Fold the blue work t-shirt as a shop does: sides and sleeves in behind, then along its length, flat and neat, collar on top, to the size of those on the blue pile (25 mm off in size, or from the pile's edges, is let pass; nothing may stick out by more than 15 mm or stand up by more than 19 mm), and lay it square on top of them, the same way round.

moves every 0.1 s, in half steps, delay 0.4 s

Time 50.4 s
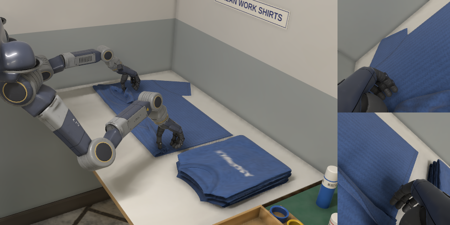C529 R513718583493600496584508554042t515518624i521575625m504575625r488575621l473577609e457680503 L466718703507600504416508446042t515482625i521425625m504425625r488425622l473423609e374673646

R503498500506500489500 L503498500503500497500
R500498500504500493500 L500498500503500497500
hold
hold
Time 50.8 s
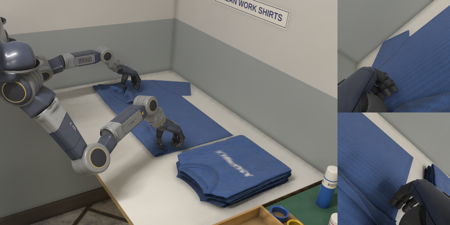C529 R513718583502600501584498554042t515518625i521575625m504575625r488576621l473577609e453683501 L467717704510599506416512447042t515482624i521425625m504425625r488424622l473422609e374674646

hold
R500500500501500499500 L501498499501500499500
R503498500503500497500 L504498502502500496500
R504498502503500494500 L506498503504500493500
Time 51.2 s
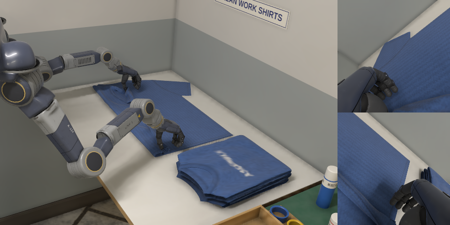C529 R514718584507600505584491554042t515518625i521575625m504575625r488576621l473577609e450685499 L468717704512599508416514447042t515482624i521425625m504425625r488424622l473422609e374675645

R506498503503500494500 L508498503506500492500
R507500504503500494500 L510498505506500492500
R510500505503500494500 L511498506505500490500
R511500506504500493500 L511498506505500490500
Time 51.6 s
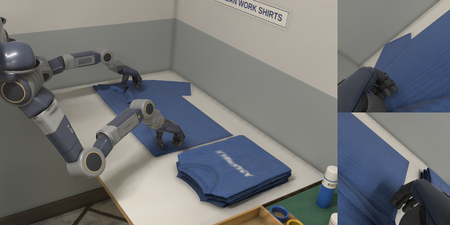C529 R515718584509599506584489554042t515518625i521575625m504575625r488576621l473577609e450685499 L469717705514599509417516447042t515482624i521425625m504425625r488424622l473422609e374675645

R511498506504500493500 L511498506507500490500
R510498507504500493500 L513498507507500490500
R513498507504500493500 L514498509506500489500t500499500
R514498509504500493500 L515496508507500487500
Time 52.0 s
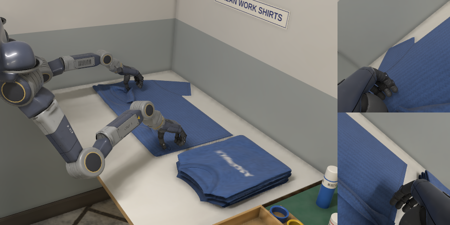C529 R517718585513599508583484553042t515518625i521575625m504575625r488576621l473577609e450686500 L471717706520597513418524448042t515482624i521425625m504425625r488424622l473422609e374675644

R517498509503500494500 L515496508507500487500
R518498510503500494500 L515498508507500487500
R518498510504500496500 L517494509507500487500
R518498510504500496500 L517494509506500489500
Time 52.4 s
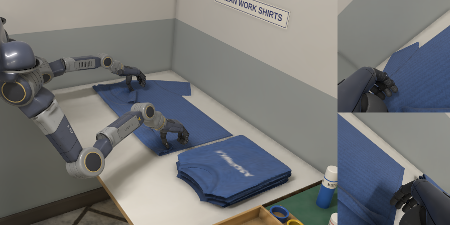C529 R520718587518598511582479553042t515518625i521575625m504575625r488576621l473577609e449686500 L475717709528594517420533449042t515482624i521425625m504425625r488424622l473422609e375675644

R518498510503500494500 L517494509507500490500
R517498509 L517496506507500490500
R514496509503500497500 L517494506506500489500
R514496509503500497500e515488508 L515494508506500489500
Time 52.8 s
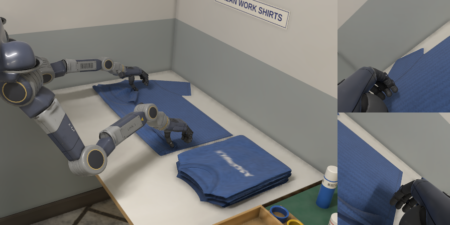C529 R524717590521597514581475552042t515518625i521575625m504575625r488576621l473577609e451685502 L479716711536590522424543452041t515481624i521425625m504425625r488424622l473422609e376675643

R514496509 L514494506507500490500
R513496507500500497500 L513490507506498492500
R511496506502500496500 L511492506506498492500
R510496505 L510494505504500493500
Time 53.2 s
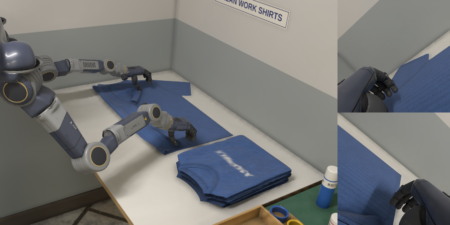C529 R528717593524596516581472552042t515518625i521575625m504575625r488576621l473577609e453684504 L484715714543586527427550454041t515481624i521425625m504425625r488424622l473422609e379673644

R507496504 L508494500504502496500
R504498502501500499500 L506492497
R500498500 L499496496501500499500
hold
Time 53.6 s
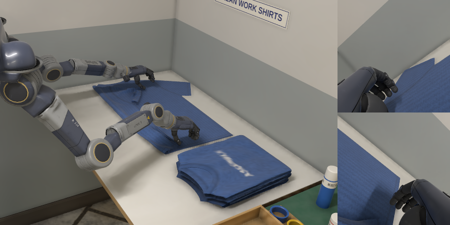C529 R531717595526595516580470552042t515518625i521575625m504575625r488576621l473577609e455682506 L487715716548582530431557455041t515481624i521425625m504425625r488424622l473422609e385671641

hold
hold
L497496497
R499496499 L496492498
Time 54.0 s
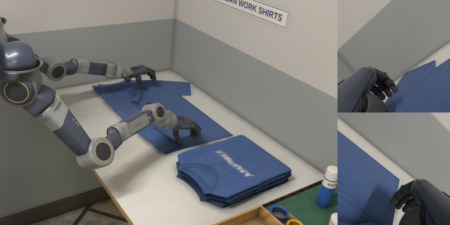C529 R532716595526595517580469551042t515518625i521575625m504575625r488576621l473577609e456681506 L489714717550581531432559456041t515481624i521425625m504425625r488424622l473422609e390669640

R497488497499500501500 L492482497500500503500
R497480497 L487474495e460508527
R497478497500500503500 L487470493499500501500e455500534
R499482496498500504500 L486476491497500503500e462496530
R499480496 L488476490497500503500e472498520
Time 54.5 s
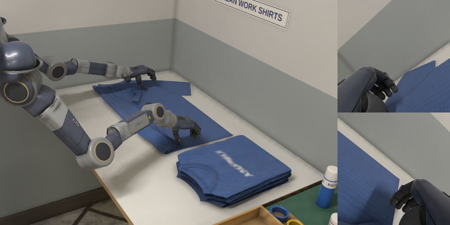C529 R532716595526595517580469551042t515518625i521575625m504575625r488576621l473577609e456681506 L489714717550581531432559456041t515481624i521425625m504425625r488424622l473422609e389669640

R499478493497500503500 L485472487494500503500e476504512
R497474491497500506500 L479468487494500505500e476510504
R496472490496500507500 L472466488494500508500
R493472487496500507500 L469470488493500513500
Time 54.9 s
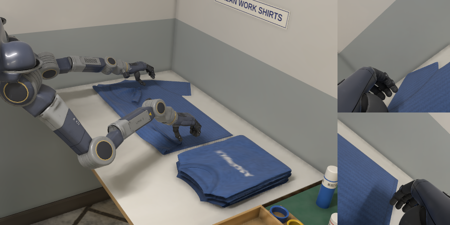C529 R532713595524596516581471552042t515518625i521575625m504575625r488576621l473577609e457680506 L487709716547582531430557456041t515481624i521425625m504425625r488424622l473422609e380670646

R491474484494500508500 L466472490490500515500
R489474483493500510500 L465474489488500517500
R486474480495500510500 L461474487490500518500
R482476475495500510500 L458476487490500518500
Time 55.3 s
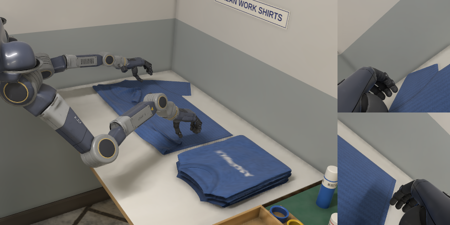C529 R532707593521597513582475552042t515518625i521575625m504575625r488576621l473577609e459677506 L483703714544585528428552454041t515481624i521425625m504425625r488424622l473422609e375672647

R481476471493500510500 L457478486490500518500
R480478470493500510500 L454480486490500518500
R478482471495500510500e508490485 L452484487490500518500
R478486468495500510500 L454488486488500517500
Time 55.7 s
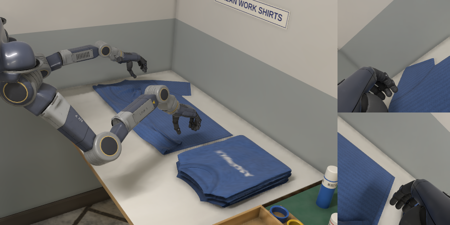C529 R529702590514599509583483553042t515518625i521575625m504575625r488576621l473577609e462675504 L475698712533592521422539450041t515481624i521425625m504425625r488424622l473422609e370672649

R478488468494500508500 L457490486490500515500
R478492471496500507500 L458492487491500514500
R480494472496500507500 L461494490493500513500
R481496474497500506500 L465496489493502510500
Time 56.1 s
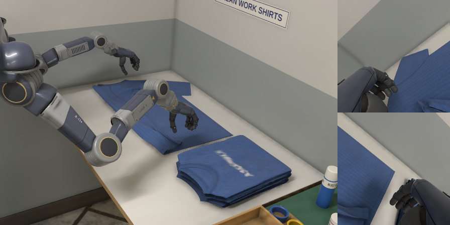C529 R525698583507600505584491554042t515518625i521575625m504575625r488576621l473577609e463674501 L464695709520597514418525448041t515481624i521425625m504425625r488424622l473422609e367671651

R486496483498500504500 L476498492496502507500
hold
L497498497
hold
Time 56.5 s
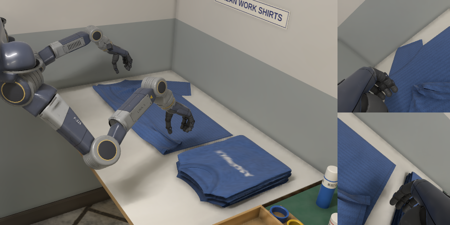C529 R521696577502600501584498554042t515518625i521575625m504575625r488576621l473577609e462674498 L455693706510599507417513446041t515481624i521425625m504425625r488424622l473422609e363671652

hold
R497498503500500497500 L503500492501502499500
R497498508504500493500 L512500481502506496500
R500502514507500490500 L522502471500508494500e503502497
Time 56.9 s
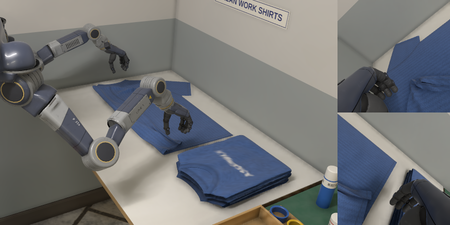C529 R519696575500600500584500554042t515518625i521575625m504575625r488576621l473577609e461675497 L452693705507600505416509447041t515481624i521425625m504425625r488424622l473422609e362671653

R501504516507500487500 L525502465502510493500
R498504518509500486500 L527504464503514492500
R498504518509500486500 L527508461503516492500
R499508520509500483500 L528512463503514492500
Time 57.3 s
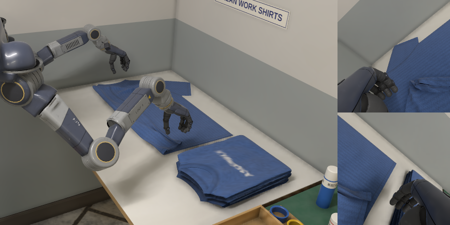C529 R519695576502600502584497554042t515518625i521575625m504575625r488576621l473577609e461675497 L453693703509599505415510448041t515481624i521425625m504425625r488424622l473422609e362672652

R499512520510500482500 L528516463505516490500
R501514518510500482500 L525522463505516490500
R501516516512500481500 L524524467503516489500
R501518516513500482500 L521526470502518490500
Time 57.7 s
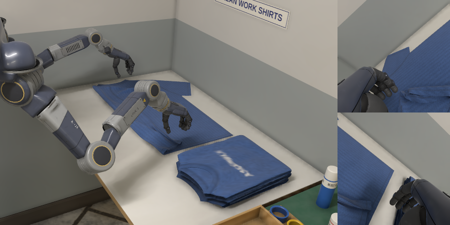C529 R519697580512599508583486553042t515518625i521575625m504575625r488576621l473577609e458679497 L460695696515599506411516457041t515481624i521425625m504425625r488424622l473422609e363674650

R502520514512500481500 L516528474505518490500
R502522511512500481500e469522499 L513530479505518490500
R501524510510500482500 L510530482502516490500
R504524507512500483500 L509528486502514490500
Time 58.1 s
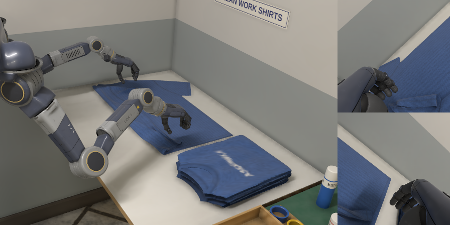C529 R521700585525595516580470551042t515518625i521575625m504575625r488576621l473577609e451684497 L466699688523597506408524468041t515481624i521425625m504425625r488424622l473422609e363678646

R504524507510500485500 L506528492503512492500
R504526504509500486500 L504530493502508496500
R503530506507500490500 L504532496
R503534503504500493500 L504532499
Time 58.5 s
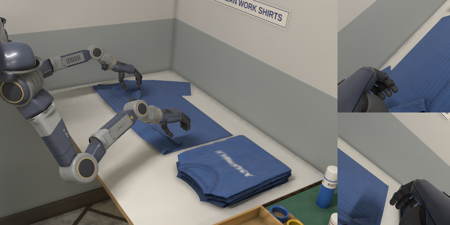C529 R522704588538589524575455548042t515518625i521575625m504575625r488576621l473577609e444689497 L470706684530595505407531482041t515481624i521425625m504425625r488424622l473422609e363681643

R503532500503500494500 L504530499
R500522500 L501520499
R500508500
L499500499
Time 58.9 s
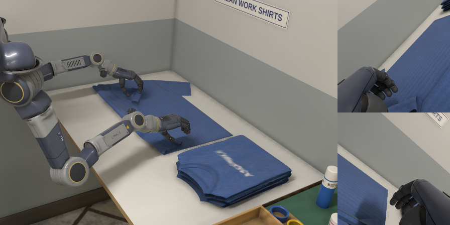C529 R523710590546584530570445545042t515518625i521575625m504575625r488576621l473577609e437693498 L472713682534594504407534488041t515481624i521425625m504425625r488424622l473422609e363682641

hold
hold
L501498499
R499500499 L504498499
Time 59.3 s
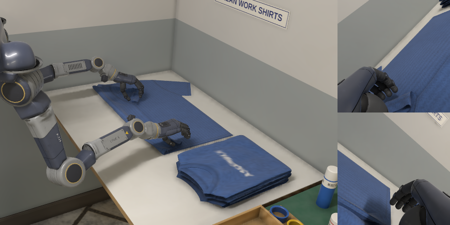C529 R524715591548582531569443544042t515518625i521575625m504575625r488576621l473577609e434695500 L473717682534594504407534488041t515481624i521425625m504425625r488424622l473422609e364683640

R500500500 L509498497
R501500501 L509498497
L511498498
R501500501 L511498498
R501500501 L513496496
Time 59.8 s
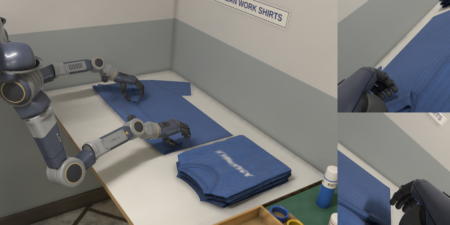C529 R524715591548582531569443544042t515518625i521575625m504575625r488576621l473577609e434695500 L473718683534594504407534488041t515481624i521425625m504425625r488424622l473422609e364683641

R501498501 L514494498
R501498501 L514494498
R501500501 L516494496
R501500501 L516492496
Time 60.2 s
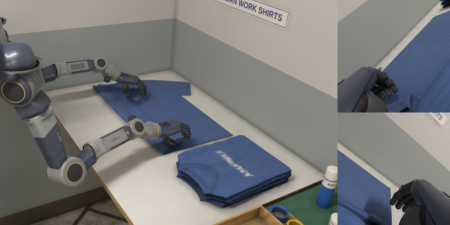C529 R524716591548582531569443544042t515518625i521575625m504575625r488576621l473577609e435694501 L476718682534594504407534488041t515481624i521425625m504425625r488424622l473422609e367681641

R501500501 L516490496
R503498503 L514490498
R503498503 L516492499
R501500501 L517494498
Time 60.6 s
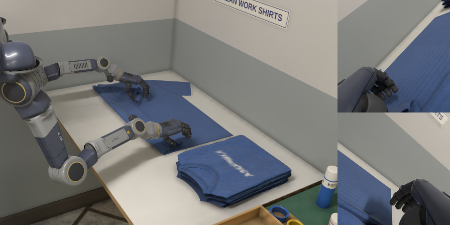C529 R525716592548582531569443544042t515518625i521575625m504575625r488576621l473577609e436694501 L479717682534594504407534488041t515481624i521425625m504425625r488424622l473422609e370680642

R501500501 L517494495
R504498502 L516494496
L517498498
R501498501 L517498498
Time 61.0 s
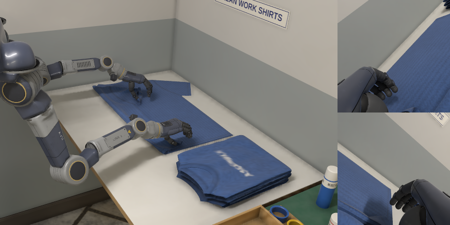C529 R526716593548582531569443544042t515518625i521575625m504575625r488576621l473577609e437694502 L483715682534594504407534488041t515481624i521425625m504425625r488424622l473422609e373678643

R503498503 L516498496
L516498496
R503498500 L516498496
R501500501 L514496498
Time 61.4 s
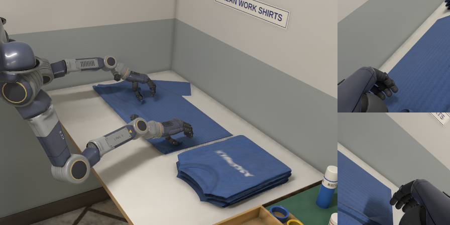C529 R527716594548582531569443544042t515518625i521575625m504575625r488576621l473577609e438693502 L487715682534594504407534488041t515481624i521425625m504425625r488424622l473422609e377675643

R501498501 L511496498
R501498501 L510494496
R501498501 L509492497
L509492497
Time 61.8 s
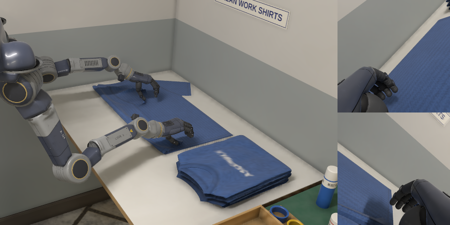C529 R527716594548582531569443544042t515518625i521575625m504575625r488576621l473577609e439693503 L491715681534594504407534488041t515481624i521425625m504425625r488424622l473422609e381673643

R500498500 L509494497
hold
hold
hold
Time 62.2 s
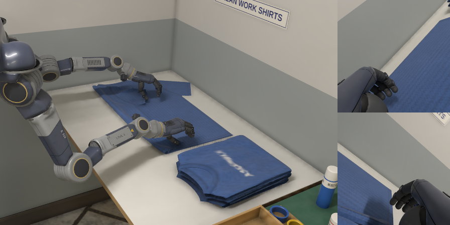C529 R528716595548582531569443544042t515518625i521575625m504575625r488576621l473577609e439693503 L494714681534594504407534488041t515481624i521425625m504425625r488424622l473422609e383671643

hold
L499498499
L497498497
L497496497
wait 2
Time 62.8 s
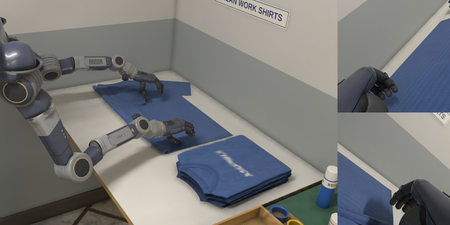C529 R528716595548582531569443544042t515518625i521575625m504575625r488576621l473577609e439693504 L496714681534594504407534488041t515481624i521425625m504425625r488424622l473422609e385670643

R501500499497500506500t500506500i500495500m500495500r500495500l500495500 L494488500500500503500e498490510
R501504499493500513500 L491478503e499486517
R499504499490500515500t500506500i500495500m500495500r500495500l500495500 L490470507500500506500
R496504498490500515500t500505500i500495500m500495500r500495500l500495500e538476497 L487472507500500508500
R497502497490500515500t500505500i500495500m500495500r500495500l500495500 L484472509500500508500
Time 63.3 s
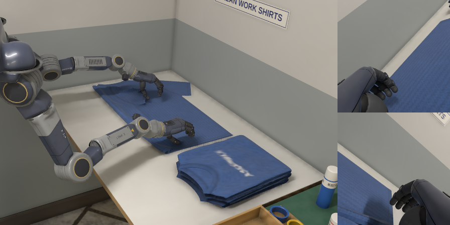C529 R528716595548582531569443544042t515518625i521575625m504575625r488576621l473577609e439693504 L495714681534594504407534488041t515481624i521425625m504425625r488424622l473422609e385670643

R497502497490500515500t500505500i500495500m500495500r500495500l500495500 L483476511498500510500
R496502498491500517500t500505500i500495500m500494500r500495500l500495500 L478482512498498507500
R496502498491500517500t500505500i500495500m500495500r500495500l500495500 L475484515498496504500
R499502499490500515500t500504500i500495500m500494500r500495500l500495500 L471488516498496504500
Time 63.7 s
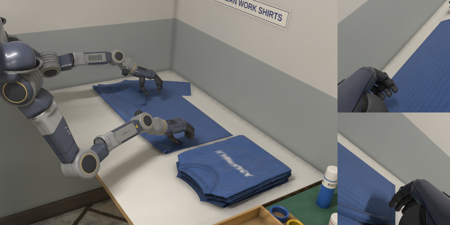C529 R528717595539588525574453548030t515525625i521569625m504570626r488570621l473571609e446689503 L494708683530595504405530487041t515481624i521425625m504425625r488424622l473422609e383667646

R497502500491500514500t500505500i500495500m500494500r500495500l500495500 L473488518500498503500
R494500497494500508500t500505500i500495500m500494500r500495500l500495500 L470490520500496503500
R493498496t500505500i500495500m500494500r500495500l500495500 L467490520500496503500
R493500496t500505500i500494500m500494500r500495500l500495500 L464492520498496504500
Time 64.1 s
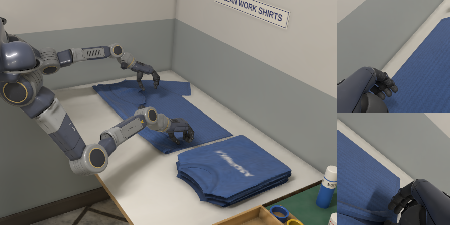C529 R527718594528594518580466550017t515531625i521563625m504563626r488563622l472565609e452684503 L489705686524597503404525486041t515481624i521425625m504425625r488424622l473422609e381666649

R493500496t500505500i500494500m500494500r500495500l500495500 L465492522498496504500
Rt500505500i500494500m500494500r500495500l500495500 L465494522
Rt500507499i500493498m500494499r500495500l500495500 L465494522500498503500
Rt500509499i500493498r500495500l500495500 L467496520498496504500
